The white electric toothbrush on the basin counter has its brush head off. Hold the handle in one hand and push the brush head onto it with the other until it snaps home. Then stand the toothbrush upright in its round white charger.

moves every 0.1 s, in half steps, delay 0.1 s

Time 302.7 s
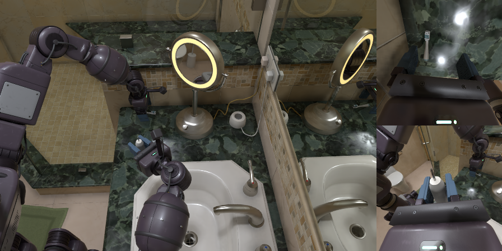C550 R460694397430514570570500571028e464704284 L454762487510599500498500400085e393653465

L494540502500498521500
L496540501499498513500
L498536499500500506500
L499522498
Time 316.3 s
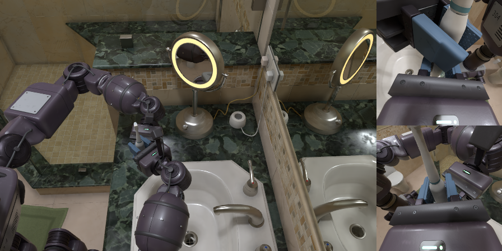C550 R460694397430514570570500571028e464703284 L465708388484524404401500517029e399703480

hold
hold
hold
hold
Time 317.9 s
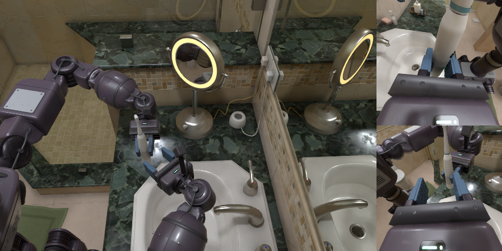C550 R475690381430514570570500571056e465702275 L466713399509518402401505491029e384696484

Re498496501 L502532535489460491500e442464508
L504532534489462491500e454470505
Re494490502 L503526532491464492500e457488504
R498502501e500500500 L507532533492460494500e460516507
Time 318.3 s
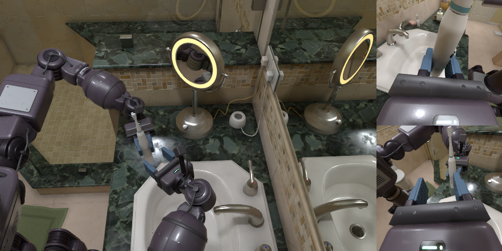C550 R475690381430514570571500571056e464701276 L466719406537509408407510464029e374691485

Re506506500 L526538540490454494500e463548508
L547536547491450496500
L564532550494448500500
L581530552497448503500
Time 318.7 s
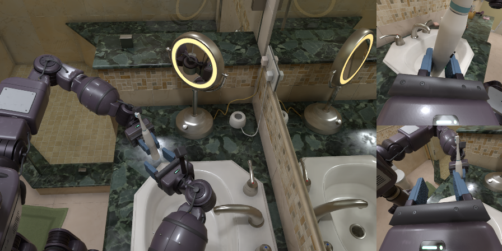C550 R475690381430514570571500571056e465702275 L475727415567504426426508434029e368704487

L596536552496448507500
L604536552496446509500
L604534552496446509500
L605528553498446509500
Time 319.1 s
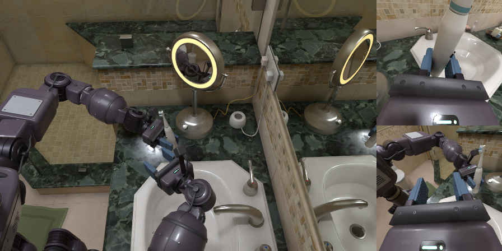C550 R476691381430514570571500571056e465702275 L495734426589508455454503411029e375724483

L608526557498448509500e570598455
L613522559498448509500e582590445
L614516563496448509500e591574439
L614504565498448507500e600554434
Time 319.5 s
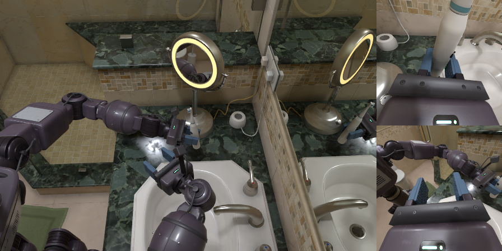C550 R476691381430514570571500571056e465702275 L517740438598514489489500401029e391741473

L614500565498450509500e607538430
L609500563498454509500
L602498558498458507500
L587496550499462504500
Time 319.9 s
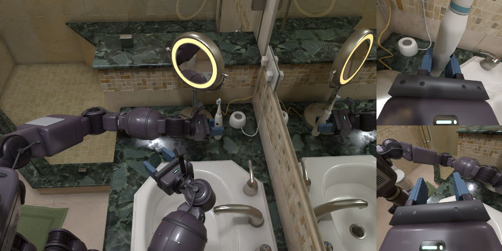C550 R476691381430514570571500571056e465702275 L539741451596521520521499402029e411746460

L572494540499468504500
L559496531499474502500
L544494525501482502500
L529492513502488499500
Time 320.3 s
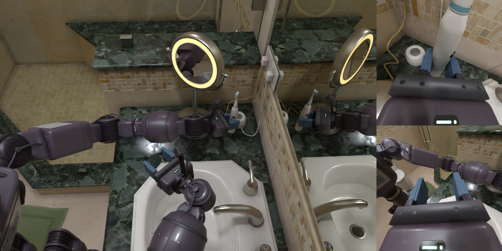C550 R476691381430514570571500571056e465702275 L552742458589525538539500408029e425744449

L514490504
hold
hold
hold
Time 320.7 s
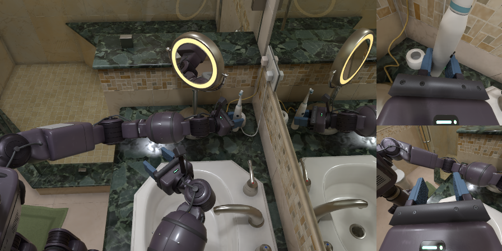C550 R476691381430514570571500571056e465702275 L554741459588524540541500409029e427743448

hold
hold
L500498500
hold
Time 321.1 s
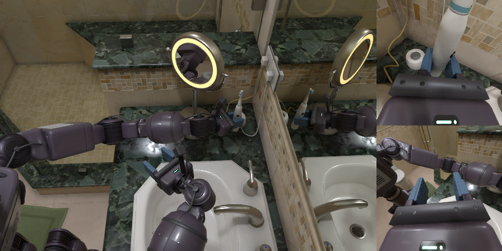C550 R476691381430514570571500571056e465702275 L554741459588524540541500409029e427743448

hold
L502500514500496500500
L506500529499494498500
L509500545499490498500
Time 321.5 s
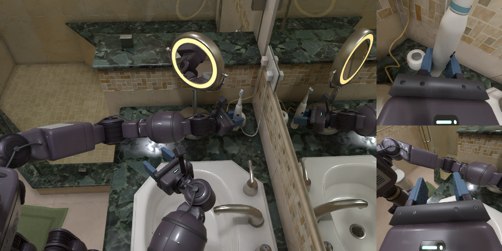C550 R476691381430514570571500571056e465702275 L554741462588524542543500410029e428742448

L510502556499486496500
L511502561499484496500
L511506561499486498500
L510508556501492498500
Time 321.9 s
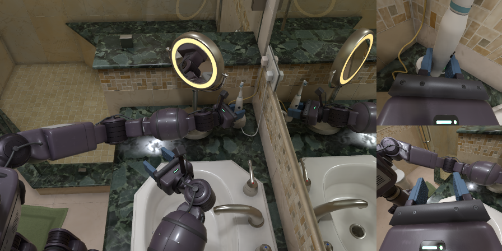C550 R476691381430514570571500571056e465702275 L557742474584522550552499415029e432739445

L507510548501496498500
L507510538500498500500
L506508529
L502506516
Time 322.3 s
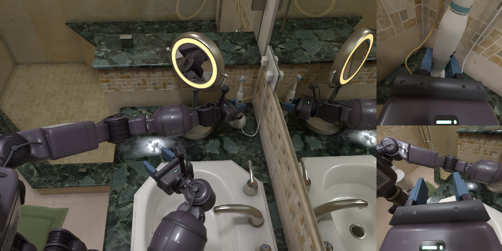C550 R476691381430514570571500571056e465702275 L559744482583522552553498416029e435735444

hold
hold
hold
hold
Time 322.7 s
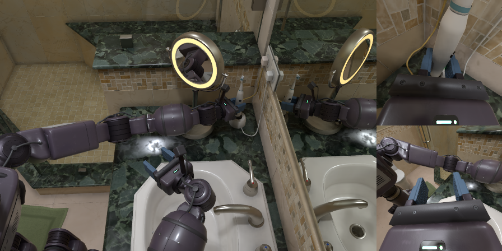C550 R476691381430514570571500571056e465702275 L559744483583522552554499416029e435735444

L503504495
L506510490
L506512490
L503512497
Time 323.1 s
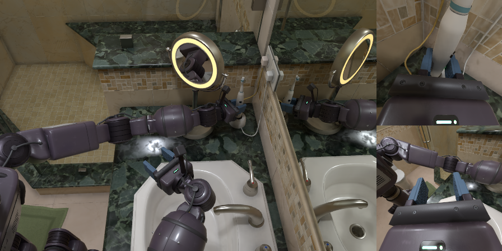C550 R476691381430514570571500571056e465702275 L559746481583522552554499416029e435735443

L500516500
L500518500
L499514498
L500504500
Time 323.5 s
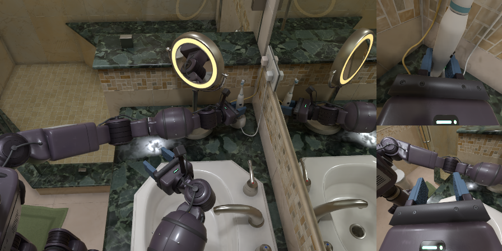C550 R476691381430514570571500571056e465702275 L560749481583522552553499416029e436736442

hold
hold
hold
L500512500
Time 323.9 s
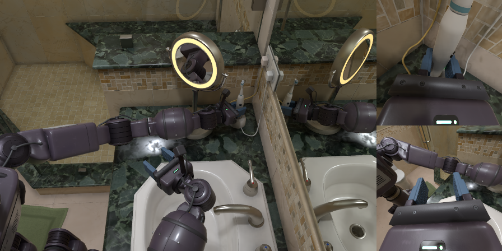C550 R476691381430514570571500571056e465702275 L559749481583522552554499416029e436736442

L500522500
L500528500
L500526500
L499516498
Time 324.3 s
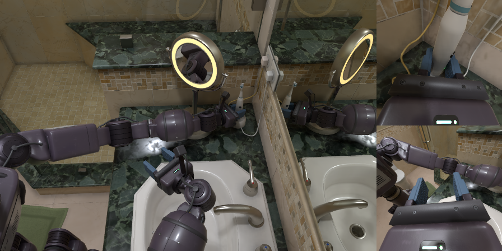C550 R475690381430514570571500571056e465702275 L560753481583521552553499416029e436737440

hold
hold
hold
L498516501498500501523
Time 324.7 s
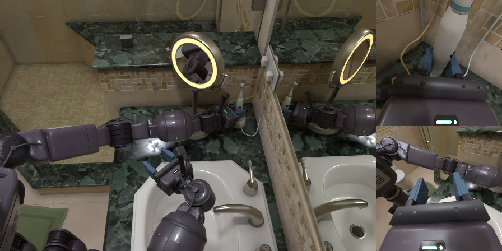C550 R475691381430514570571500571056e465702276 L560753481583520552553499415029e437737440

hold
hold
L500516500499498502500
L500512500
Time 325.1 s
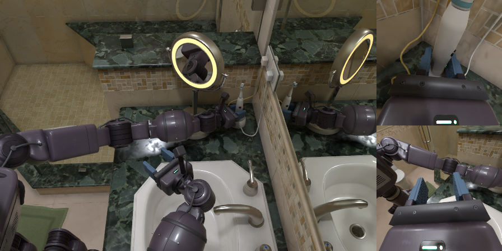C550 R476691381430514570571500571056e465702275 L559756481583522552554499416047e436738440

hold
L496492499e497506497
L490496493e485518506
L479496485500500500504e470528519
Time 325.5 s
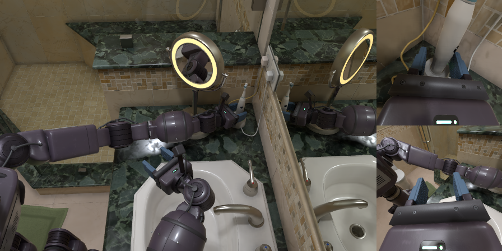C550 R475691381430514570570500571056e465702275 L559754481582522552554499416052e435740440

L465482479e455534532
L455476473
L448480465
L445480461
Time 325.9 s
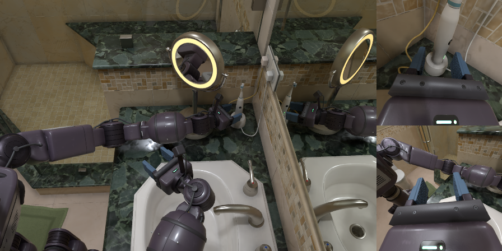C550 R475690381430514570571500571056e465702275 L550750475582521552554499416056e425747447

L446476463
L454476469
L466484476
L477492484
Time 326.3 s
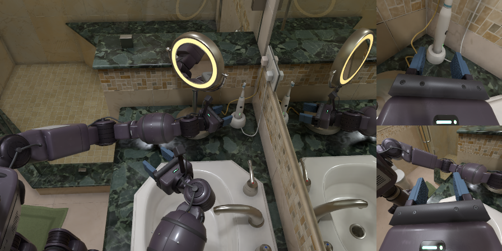C550 R475690381430514570571500571056e465702275 L540746469583521552554498416056e417751452

L487496491
L495496497
hold
hold
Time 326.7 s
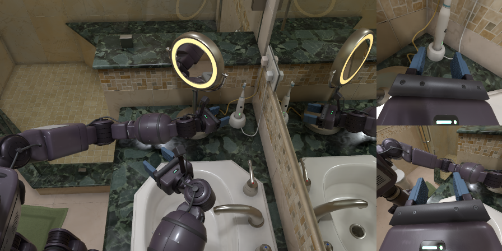C550 R475690381430514570571500571056e465702275 L538745468582521552554498416056e415751453

hold
hold
hold
hold
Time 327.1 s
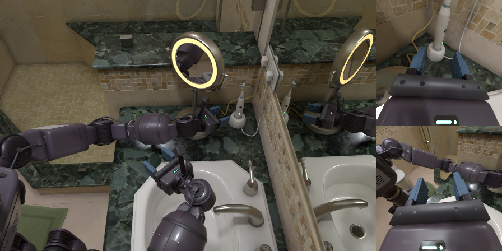C550 R475691381430514570571500571056e465702275 L538745468582521552554498416056e415751453

hold
hold
hold
hold
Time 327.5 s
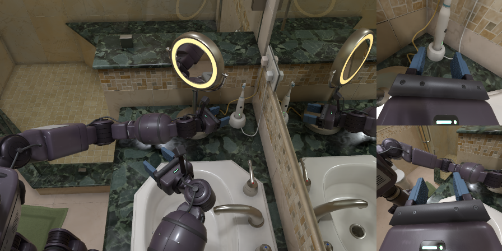C550 R476691381430514570571500571056e465702275 L538745468582521552554498416056e415751453

hold
hold
hold
hold
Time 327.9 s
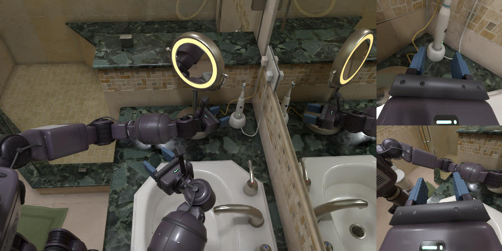C550 R476691381430514570571500571056e465702275 L538745468582521552554498416056e415751453

hold
hold
hold
hold
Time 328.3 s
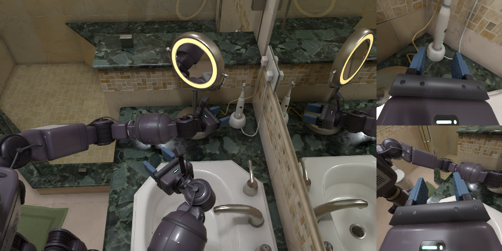C550 R476691381430514570571500571056e465702275 L538745468582521552554498416056e415751453

hold
hold
hold
hold
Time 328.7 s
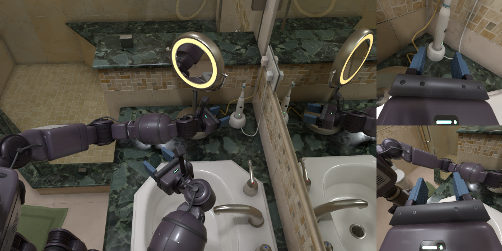C550 R476691381430514570571500571056e465702275 L538745468582521552554498416056e415751453

hold
hold
hold
hold
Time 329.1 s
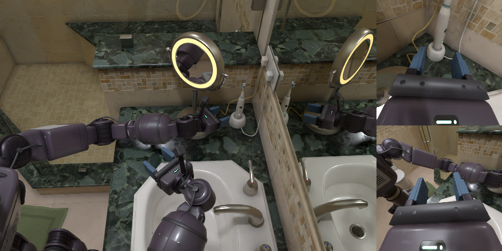C550 R476691381430514570571500571056e465702275 L538745468582521552554498416056e415751453

hold
hold
hold
hold
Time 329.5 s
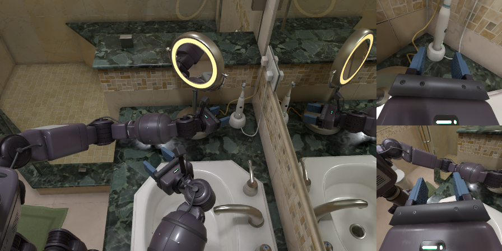C550 R476691381430514570571500571056e465702275 L538745468582521552554498416056e415751453

done
